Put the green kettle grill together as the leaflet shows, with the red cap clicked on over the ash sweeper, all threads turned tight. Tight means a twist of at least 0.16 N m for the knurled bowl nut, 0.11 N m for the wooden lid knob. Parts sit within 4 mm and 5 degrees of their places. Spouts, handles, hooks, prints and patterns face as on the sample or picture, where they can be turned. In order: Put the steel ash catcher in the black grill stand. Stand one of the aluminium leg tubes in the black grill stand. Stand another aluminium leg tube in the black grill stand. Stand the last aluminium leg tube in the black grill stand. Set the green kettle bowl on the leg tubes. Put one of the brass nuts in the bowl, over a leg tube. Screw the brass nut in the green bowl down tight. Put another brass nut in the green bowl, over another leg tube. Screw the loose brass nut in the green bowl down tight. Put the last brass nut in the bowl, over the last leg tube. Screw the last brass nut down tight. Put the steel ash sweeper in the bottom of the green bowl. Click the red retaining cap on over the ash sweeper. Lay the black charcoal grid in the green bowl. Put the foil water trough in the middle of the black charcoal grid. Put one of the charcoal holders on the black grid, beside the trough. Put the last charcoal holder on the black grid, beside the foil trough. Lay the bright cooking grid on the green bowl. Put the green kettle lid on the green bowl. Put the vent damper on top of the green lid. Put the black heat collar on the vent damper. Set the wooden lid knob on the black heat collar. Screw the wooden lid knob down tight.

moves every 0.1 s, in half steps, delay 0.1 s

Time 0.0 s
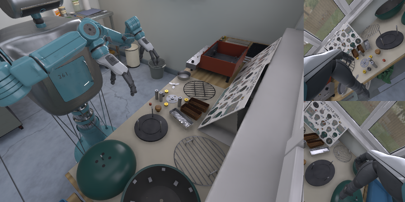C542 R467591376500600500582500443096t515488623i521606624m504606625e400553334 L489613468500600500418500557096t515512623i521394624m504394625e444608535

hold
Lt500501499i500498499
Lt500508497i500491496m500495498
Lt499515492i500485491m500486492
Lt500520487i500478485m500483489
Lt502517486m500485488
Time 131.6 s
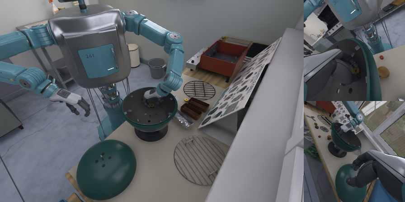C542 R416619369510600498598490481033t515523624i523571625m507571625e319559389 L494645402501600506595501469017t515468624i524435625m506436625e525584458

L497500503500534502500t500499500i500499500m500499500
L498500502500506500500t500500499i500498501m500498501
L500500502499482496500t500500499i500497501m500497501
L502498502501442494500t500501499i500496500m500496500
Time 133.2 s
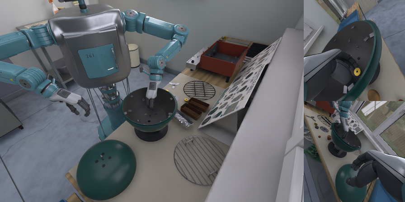C542 R416619369510599498598490481033t515523624i523571625m507571625e319559390 L493643403501600508502492600030t514476624i524431625m507430625e536585482

L500508498496390491500t501495500i500505500m500504500
L500510498498388492500
L500508498499414494500t500495500i500505500m500504500
L502504500501452496500t500499500i500501500m499500500
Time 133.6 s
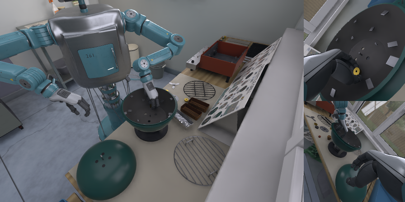C542 R416619368510599498598490481033t515523624i523571625m507571625e319559390 L493644402500600506434495575021t515471624i524435626m507434625e528594471

L502502502502486498500t500495498i500503499m500502499
L502502502502506500500t501488496i499505498m500505498
L500502502500540502500t501492498i499504499m500504499e523478528
L501502504501580504500i499504499
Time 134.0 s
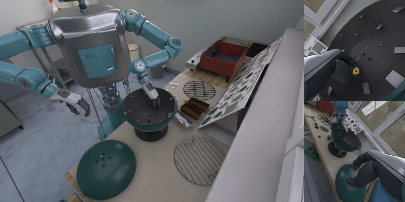C542 R416619369510599498598490481033t515523624i523571625m507571625e319559390 L493645403501600507438495578018t516469624i524436625m506435624e529593472

L501502504501606506500t500491498i499505499m500503499
L501502504502612508500t499489497i499507498m500505498
L501502504502606508500t499488496i499508498m500506498e528452543
L503502503502596508500t499487495i499509497
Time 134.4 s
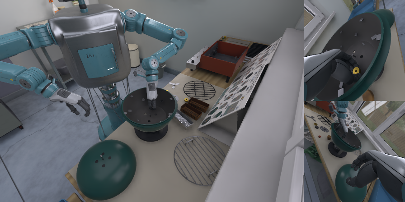C542 R416619369510599498598490481033t515523624i523571625m507571625e319559390 L493645403502600507499493600018t516468624i524435625m506435625e535587482

L503502503502588508500t500487495m500508497
L502502502501586506500t500487496
L502502502501586506500
L502500502502592508500t500486496i498509497
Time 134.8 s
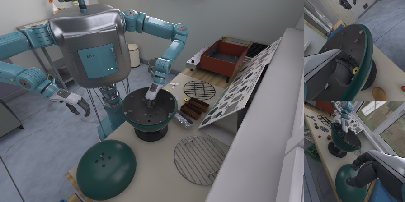C542 R416619369510599498598490481033t515523624i523571625m507571625e319559390 L494645403502600507565494576017t516468623i524436625m506435624e537581481

L504500499502600508500
L502502500502606508500
L502500500502610508500e457510411
L500500498502612508500
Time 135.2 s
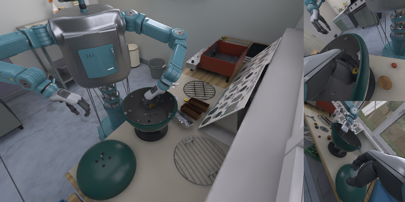C542 R416619369510599498598490481033t515523624i523571625m507571625e319559390 L494645402501600506599498512017t516467623i523436625m506435624e530584467

L498500498502612508500e437494402
L498500500501592506500
L498500500500550502500
hold
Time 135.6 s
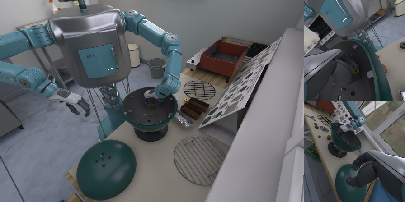C542 R416619368510599498598490481033t515523624i523571625m507571625e319559390 L494645402501600506589502454017t516468624i523436625m506435624e521584453

hold
L498500500
Lt500489496i500507498m500506498
L498500500500506500500t500496499i500503499m500502499
L497500503500512502500t500501500i500499500m500499500
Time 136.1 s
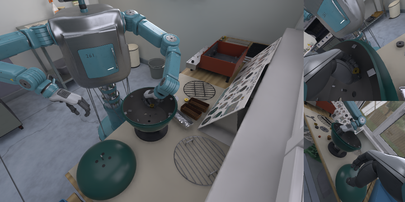C542 R416619369510599498598490481033t515523624i523571625m507571625e319559390 L494645402501600506587502451017t516468624i524437625m506435624e520584452

L497500503500504502500i499498500
L498500500500488500500t500501500i499497500m500498500
L502498500499450496500t500501500i500497500m500497500e533496536
L504494501501414494500t500501500m500497500
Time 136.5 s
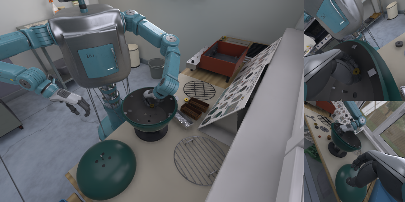C542 R416619369510599498598490481033t515523624i523571625m507571625e319559390 L493645402501600506587502451022t516471624i523435625m506434624e520584452

L505490503499394494500m500499500
L502488502499390494500t500503500i500499500m500499500e559486595
L500492500499390494500t500503500i500498500e549478589
L500496498499392494500t500503500
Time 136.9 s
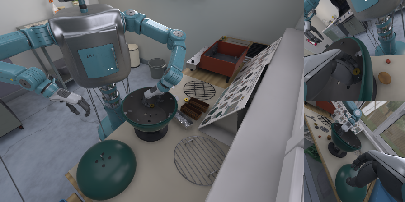C542 R416619369510599498598490481033t515523624i523571625m507571625e319559390 L494643403502600507596496527026t516473624i523432625m507431624e534581472

L498498500497402495500m500499501
L498498500497412495500i500499501
L496498501499416496500t500501501e509500531
L496500501499416496500t500501500e502526526
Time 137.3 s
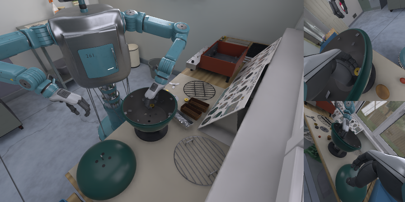C542 R416619369510599498598490481033t515523624i523571625m507571625e319559390 L494643403502600507563493577029t515475624i523431625m507430625e537578481

L498500500499412494500e491550514
L500502498499404494500
L498506498497396495500i500502500m500501500
L500510498496390493500t500496501i500506500m500505500
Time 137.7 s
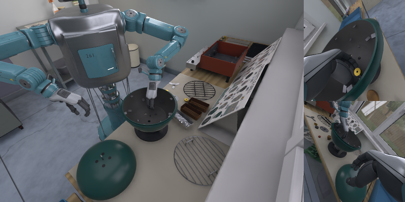C542 R416619369510599498598490481033t515523624i523571625m507571625e319559390 L493643403501600508496492600030t515476624i523430626m507430625e535588481

L500512500498388490500m500505500
L502508500500412492500t500496500i500505500m500505500
L502504500501448496500i500502499m500501499
L502502500502482498500t500493498i500504499m500503499
